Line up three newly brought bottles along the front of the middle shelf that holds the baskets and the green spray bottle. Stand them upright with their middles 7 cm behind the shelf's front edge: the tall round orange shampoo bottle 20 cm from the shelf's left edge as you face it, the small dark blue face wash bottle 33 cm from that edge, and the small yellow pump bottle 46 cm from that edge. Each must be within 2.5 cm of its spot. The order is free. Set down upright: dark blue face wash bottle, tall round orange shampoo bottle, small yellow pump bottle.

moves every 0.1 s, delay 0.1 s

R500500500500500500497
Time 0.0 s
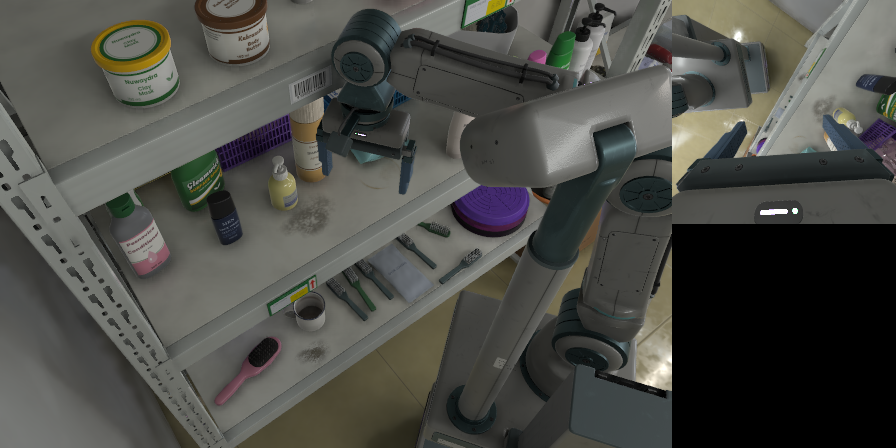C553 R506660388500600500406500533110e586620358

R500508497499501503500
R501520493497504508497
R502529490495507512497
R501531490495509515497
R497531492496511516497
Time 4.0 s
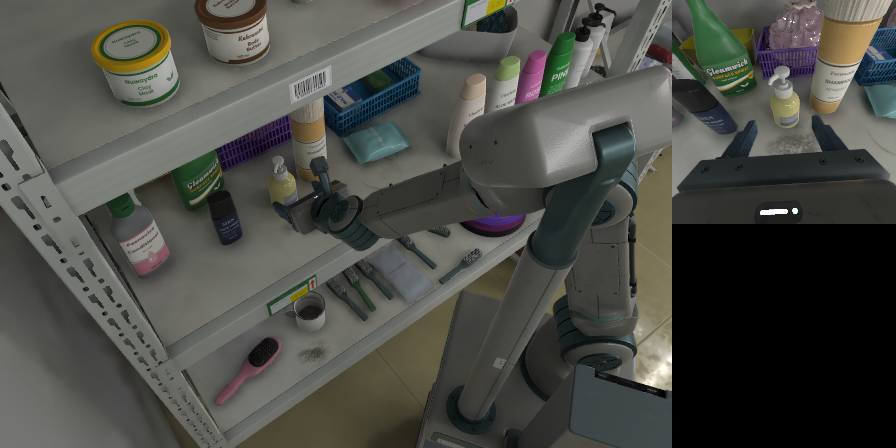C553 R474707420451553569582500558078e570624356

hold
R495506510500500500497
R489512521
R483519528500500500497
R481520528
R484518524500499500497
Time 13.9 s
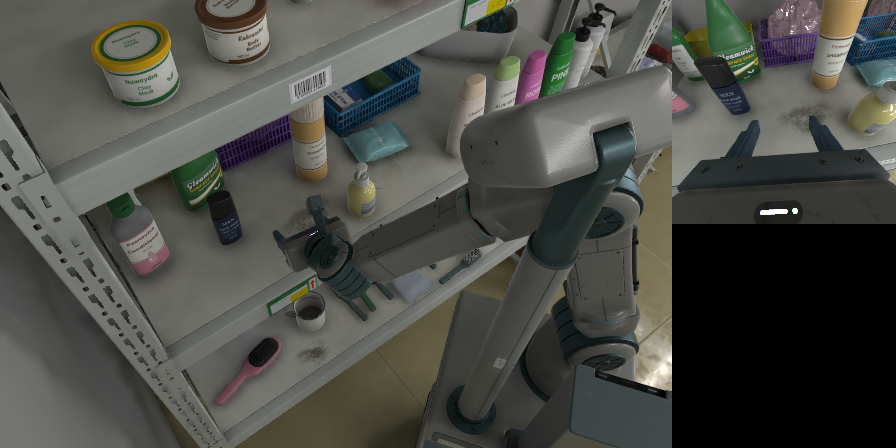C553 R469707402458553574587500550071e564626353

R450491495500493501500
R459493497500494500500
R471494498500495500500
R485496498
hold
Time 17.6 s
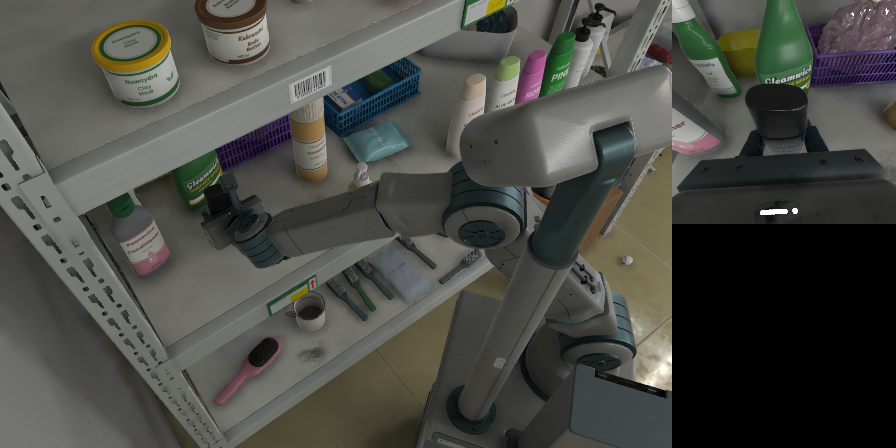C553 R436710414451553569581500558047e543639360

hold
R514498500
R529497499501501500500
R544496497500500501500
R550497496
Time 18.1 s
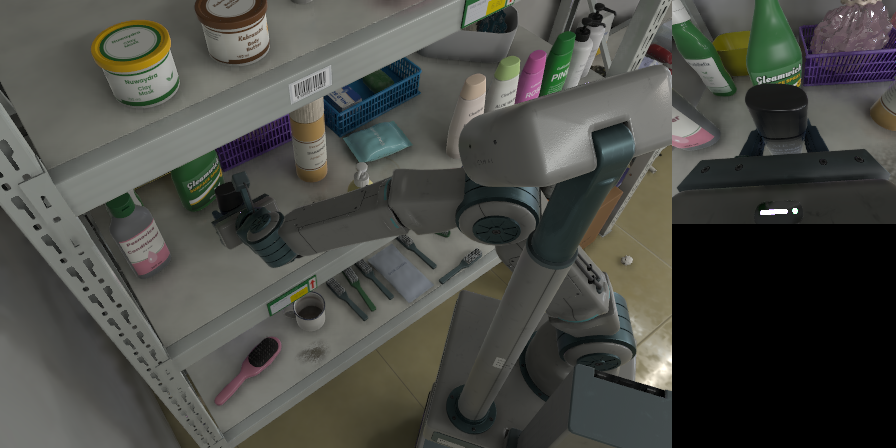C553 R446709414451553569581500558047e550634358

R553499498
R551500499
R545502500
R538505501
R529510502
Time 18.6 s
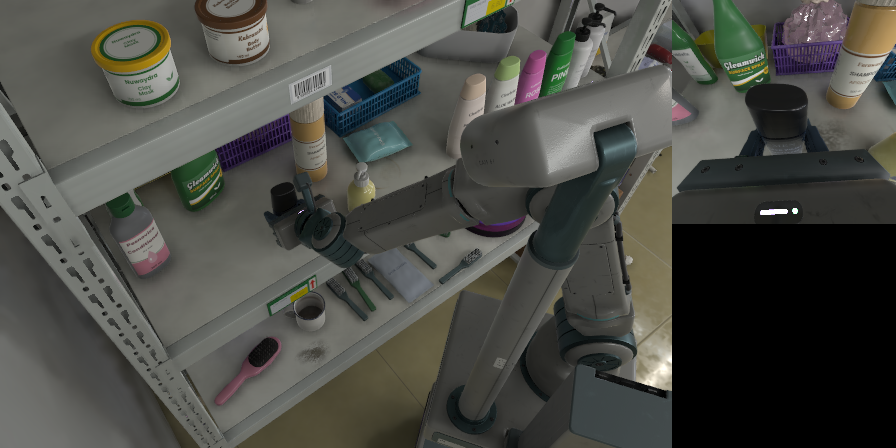C553 R470709413450553569581501558047e567625357

R520514501
R511514500
R505512500
R502507500
hold
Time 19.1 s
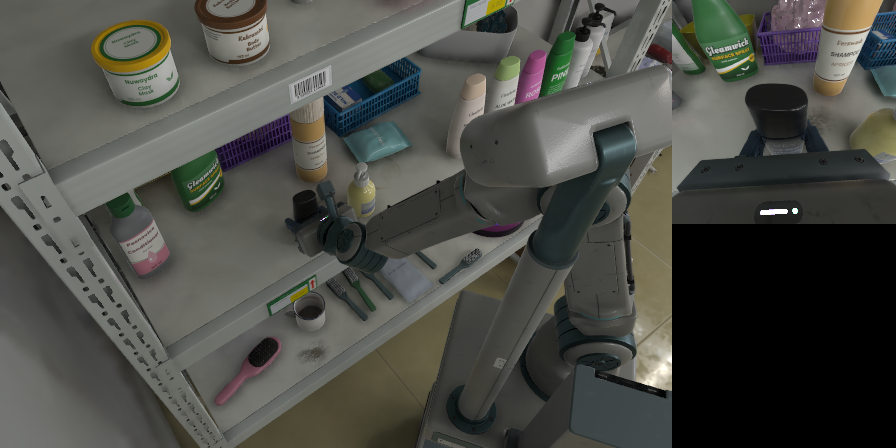C553 R476715414450553569581500558047e568625357

R501501500500500499500
hold
hold
R500501500500500500530
hold
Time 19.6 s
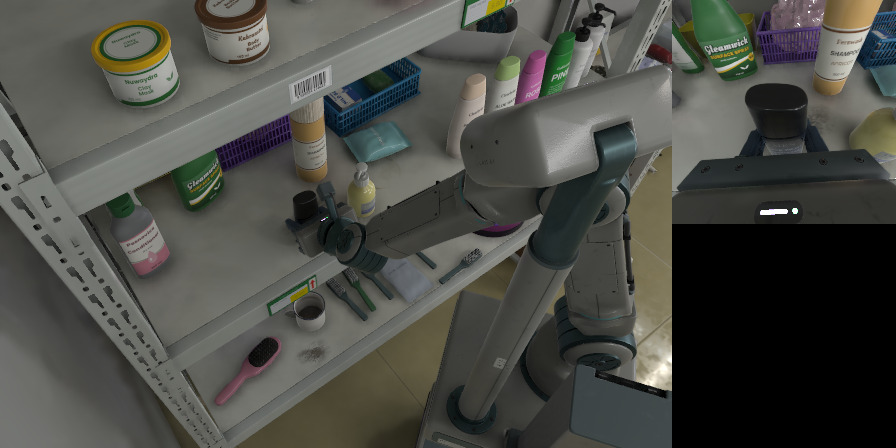C553 R476715414451553569581500558056e568625357

hold
hold
R502498499
R507490491
R513479482
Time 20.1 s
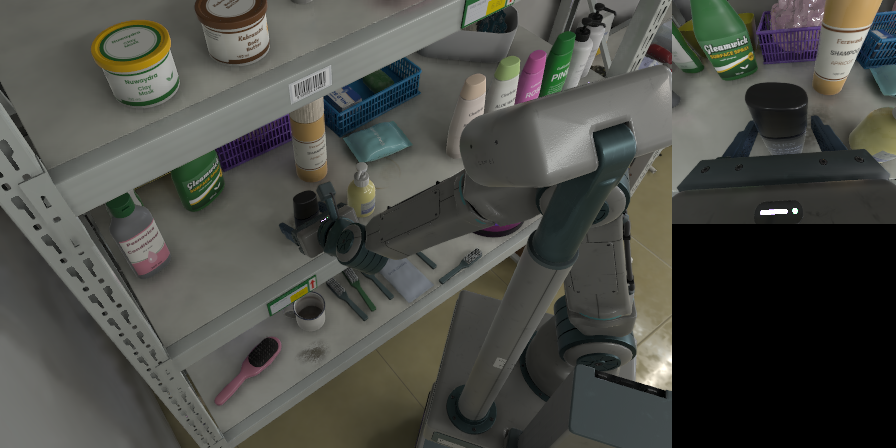C553 R476715413451553569581500558077e568625357

R518471475
R518467476501499501500
R515462486502496501500
R512457498503493502500
R508459512503493502500
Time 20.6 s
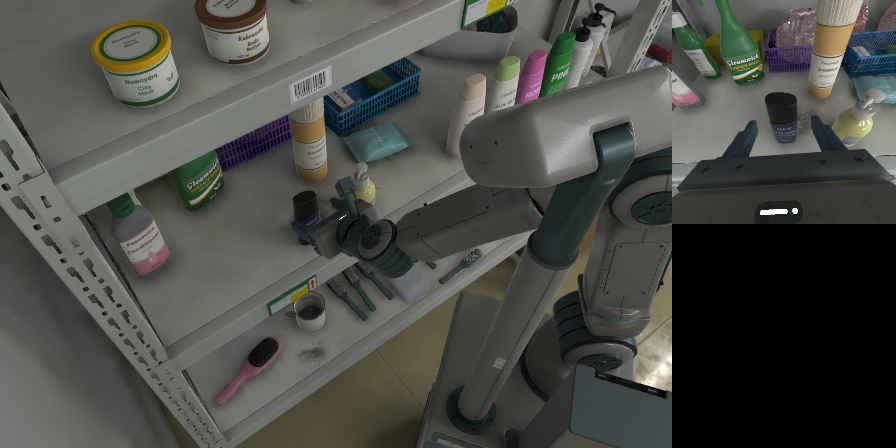C553 R485696404446550567578500563077e590619353

R505466524503494502500
R503475539502498502500
R504481552501502502510
R504488558501505501500
R503493557500506500500
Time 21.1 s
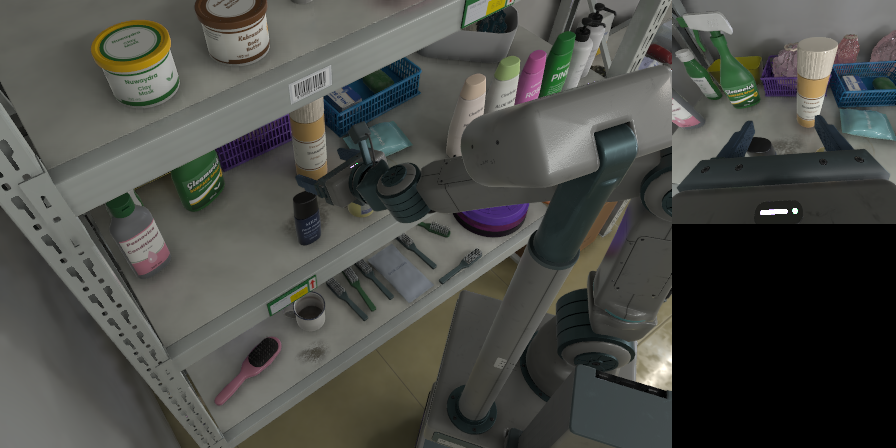C553 R487684422443547567576500565087e596619354

R503496548500506500500
R503498535500505500500
R502499518
R500499506
hold
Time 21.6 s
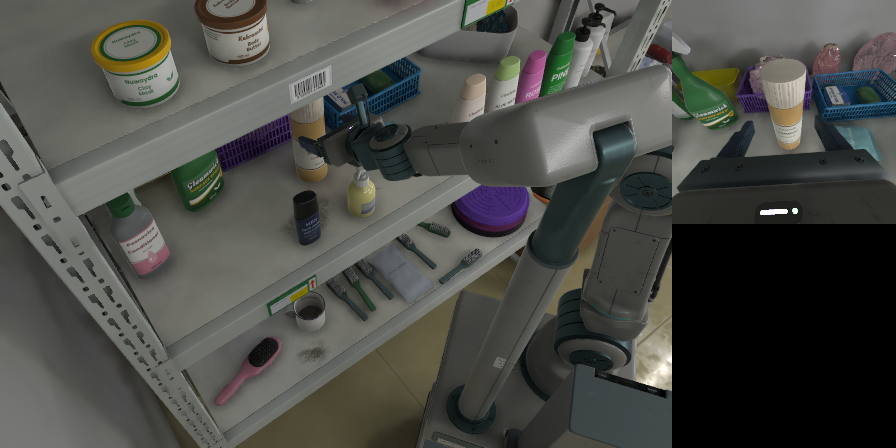C553 R488683440448547571581500559087e588620358

hold
R495505510500501500497
R489511520e476505506
R484516527500500500497
R481517526
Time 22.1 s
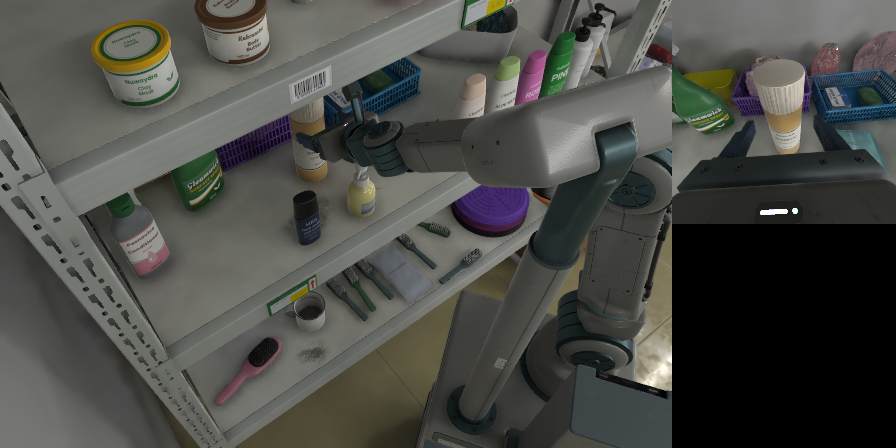C553 R484687447449547572581500558081e580622360

R484515525500500500497
R486513521
R489509515
R493506510
R497503505
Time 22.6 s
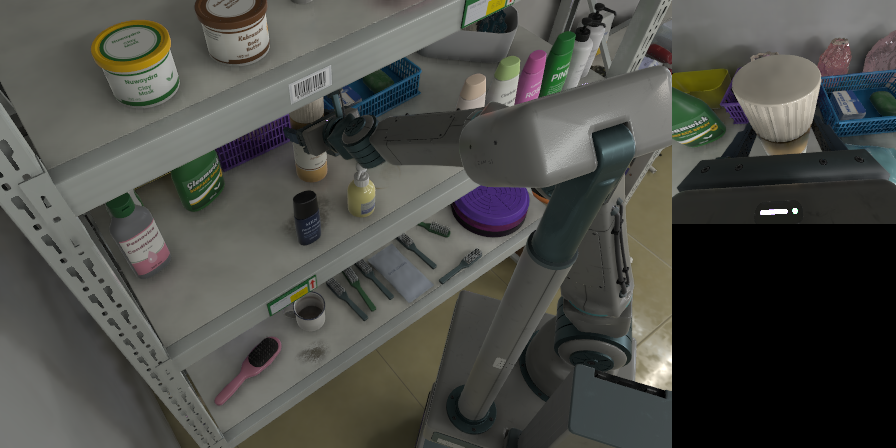C553 R477693456449547572581500558078e569625365

hold
R500499500500500500497
hold
R500500500500500500497
hold
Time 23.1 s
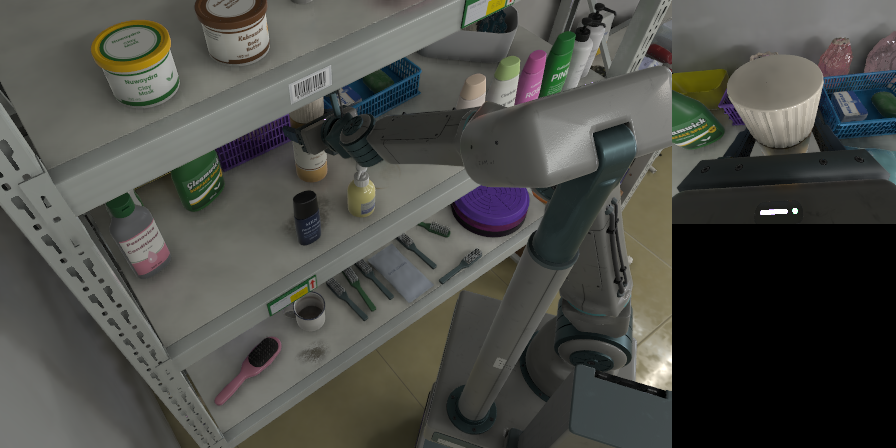C553 R477693457449547572581500558072e568626366

R500500499500500500497
hold
R500499500500500500497
hold
R500499500500500500497
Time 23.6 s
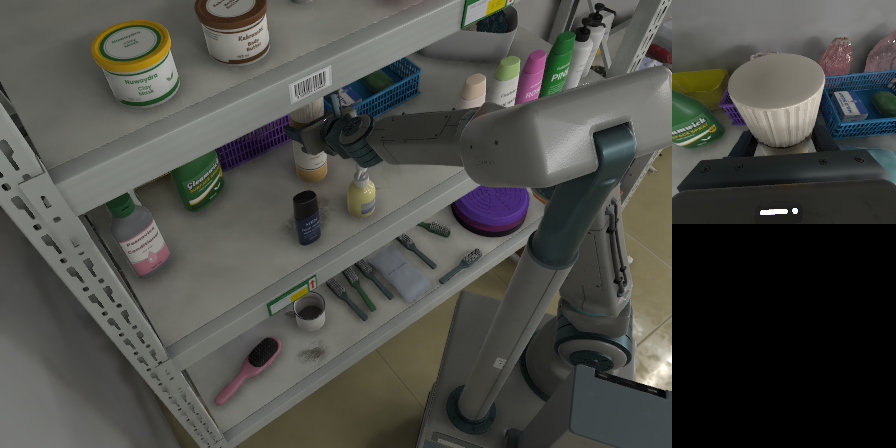C553 R477693457449547572581500558066e568626366

hold
R501499500501500500497
hold
hold
R500499500500500500497
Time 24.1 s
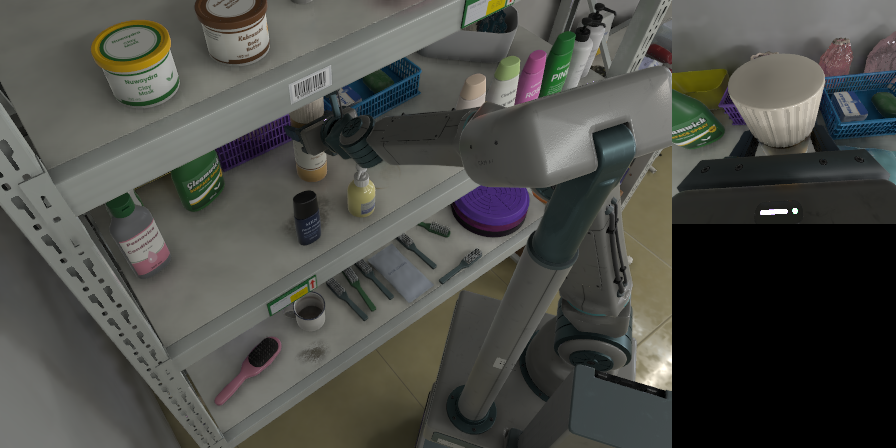C553 R477693457449547572581500558064e568626366

R500496500
R500492500
R500485500
R501482499
R501486499
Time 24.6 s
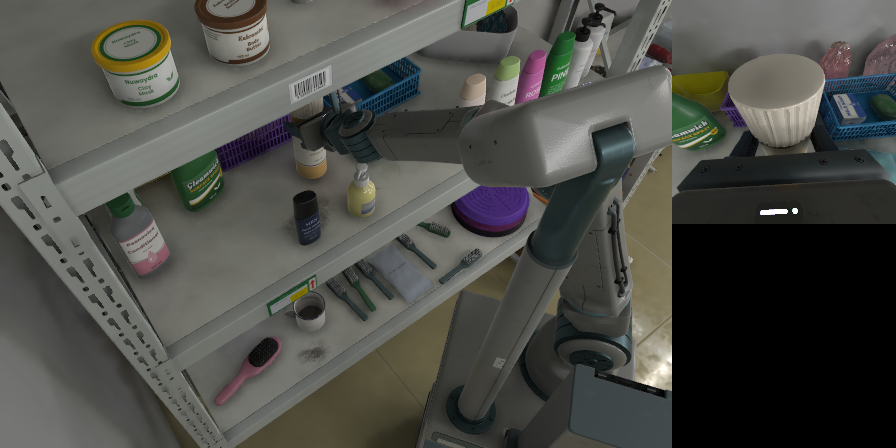C553 R477689457449547572581500558064e570625365

R501493499
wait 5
R501498499
hold
hold
hold
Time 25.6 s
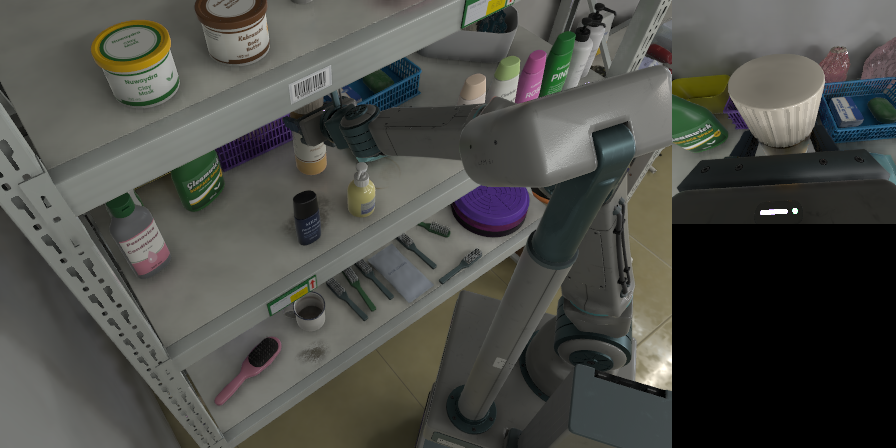C553 R477687457449547572581500558064e571625365

R494497487500501501500
R486496472
R477496457
R473497451
R471497449e492501486
R471498447500499500500
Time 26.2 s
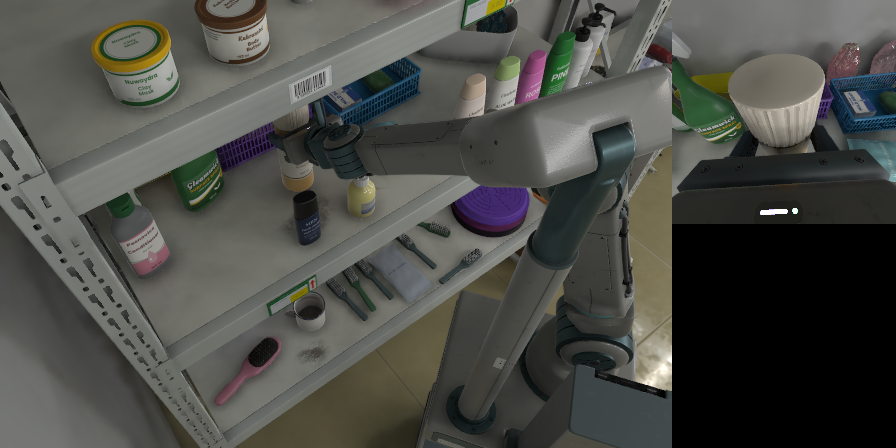C553 R467687440449547572582500558064e569625360

R474498446
R478499446501499500500
R481498446
R483499447
R487501452
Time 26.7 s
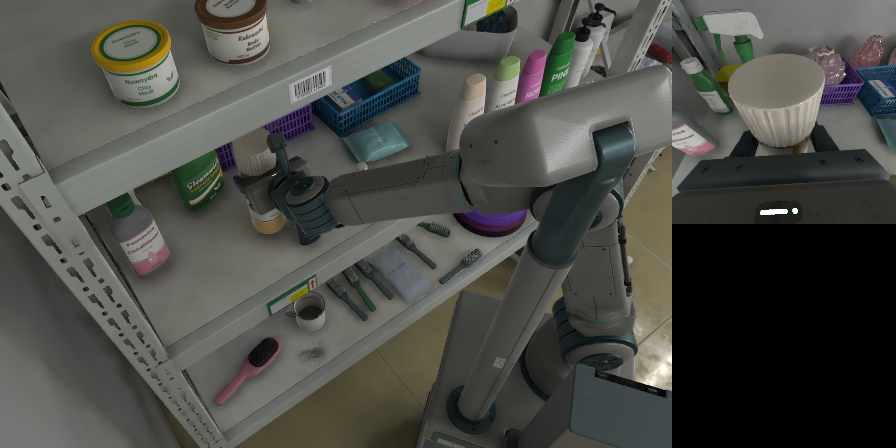C553 R456686415449547572581499558064e566625355

R490504458
R492508467
R494512476e490504499
R497513486e492504503
R499511494e494503504
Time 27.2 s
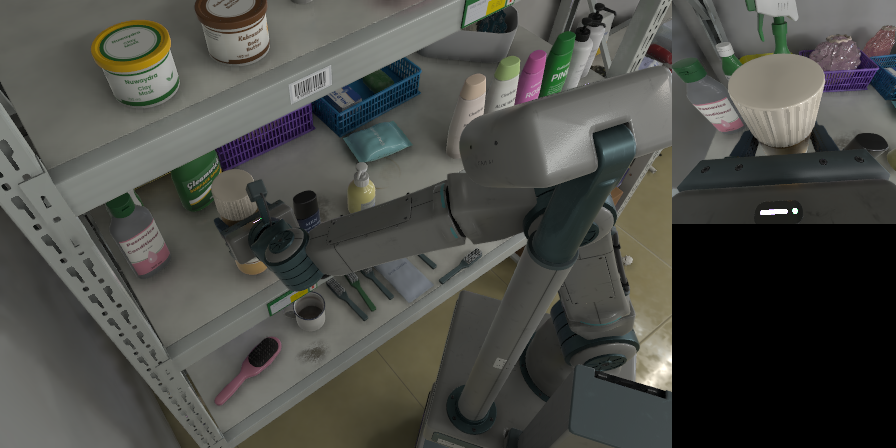C553 R450691394449547572581499558064e561628352

R500506498
R501501499
hold
hold
R500500500499501500530
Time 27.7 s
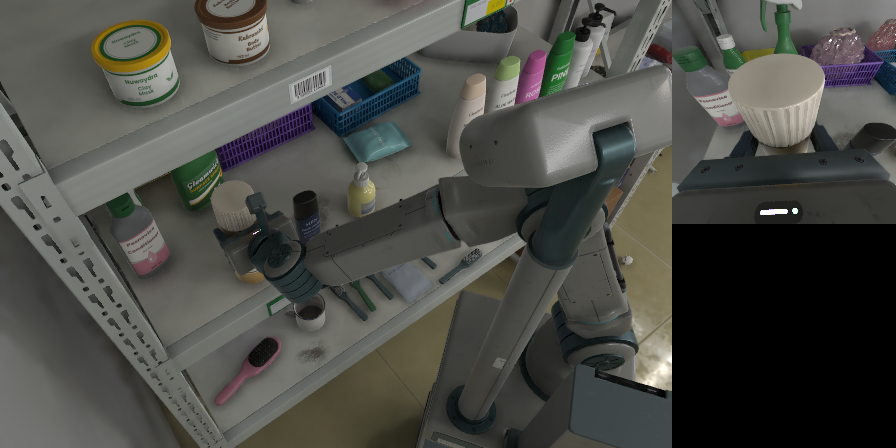C553 R450693393448547572581500559064e560628352

hold
R500500500500500500500
hold
hold
Re500500506
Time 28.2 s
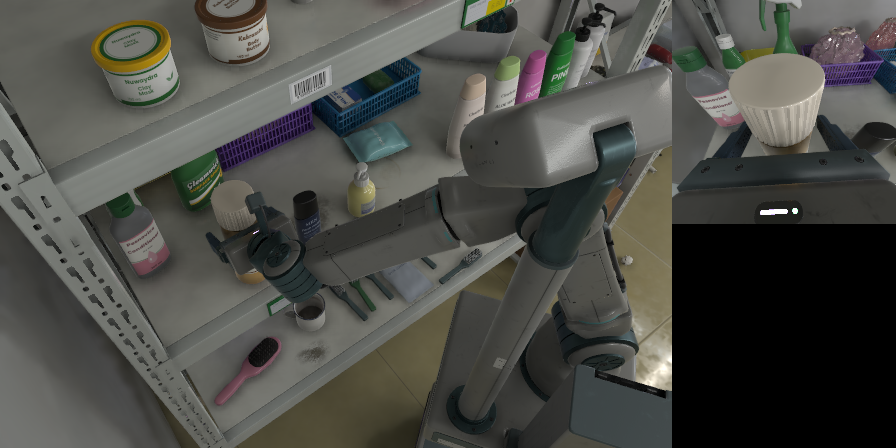C553 R450693393449547572581500558094e560628352

Re500500512
Re499501515
Re499501515
R500500499e499502516
Re499502516
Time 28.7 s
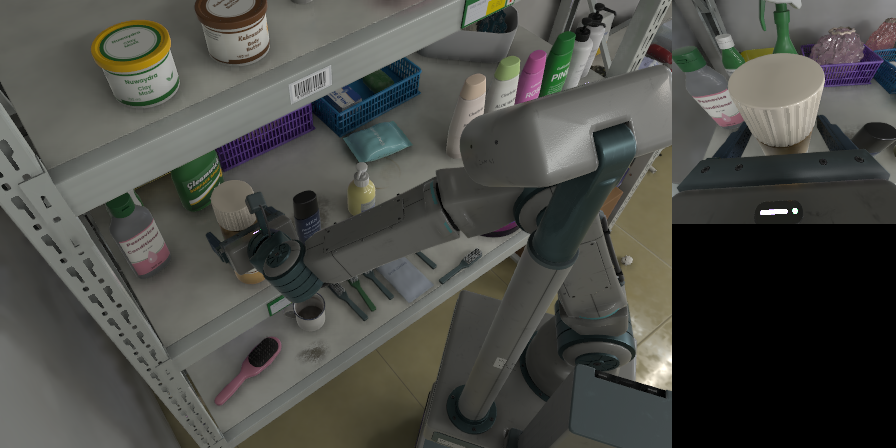C553 R450693393449547572581500558094e560628359

Re499502517
Re499502517
R505499493
R511498485
R519495473
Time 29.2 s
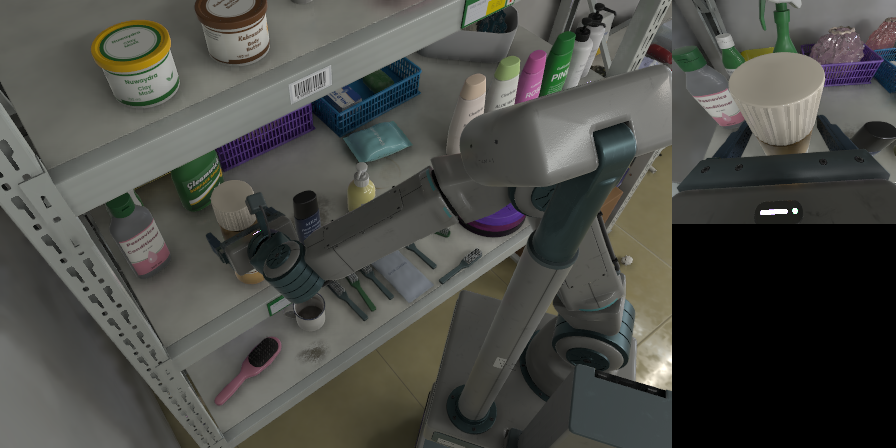C553 R451693392449547572581500558094e561628364

R524495466
R526495464
R525496465
R520496471
R515497479
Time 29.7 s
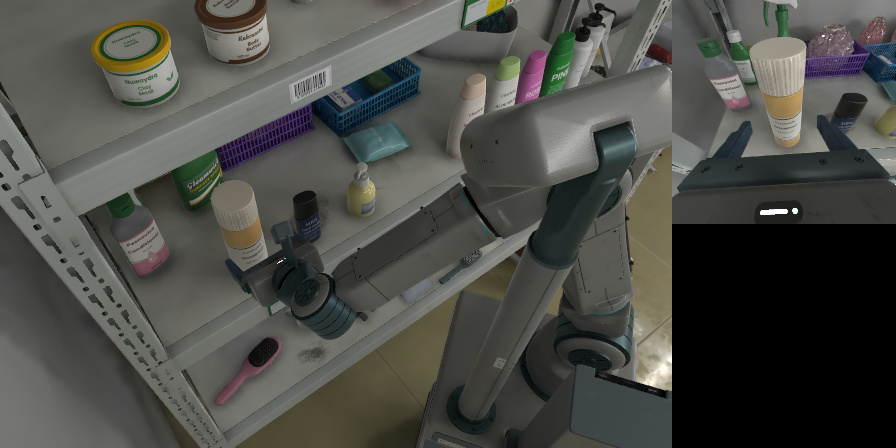C553 R462691377449547572581500558094e568625358

R508499489
R503499496
hold
hold
hold
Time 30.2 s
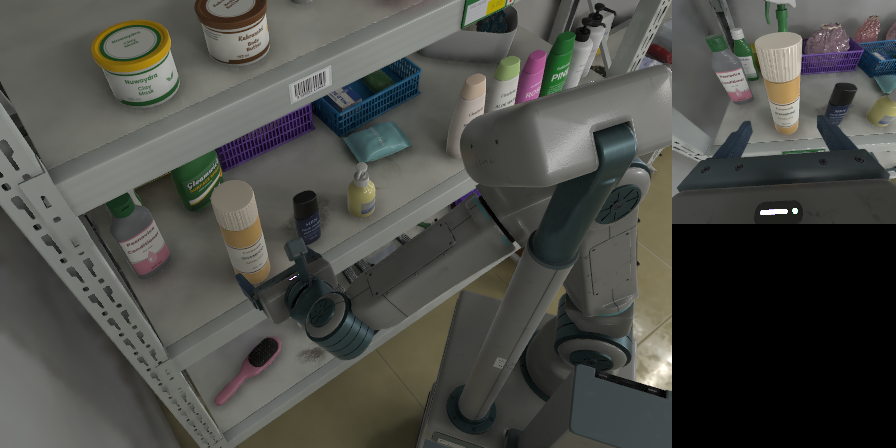C553 R466690371449547572581500558094e571624356

hold
hold
hold
hold
hold
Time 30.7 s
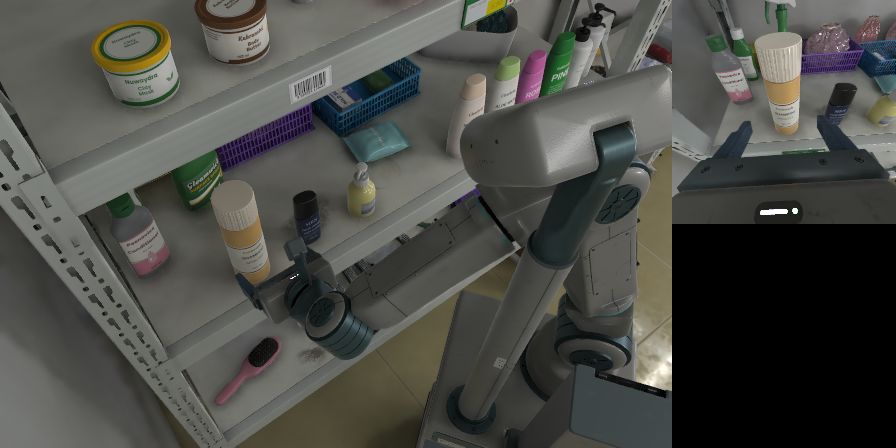C553 R466690371449547572581500558094e570624356

done
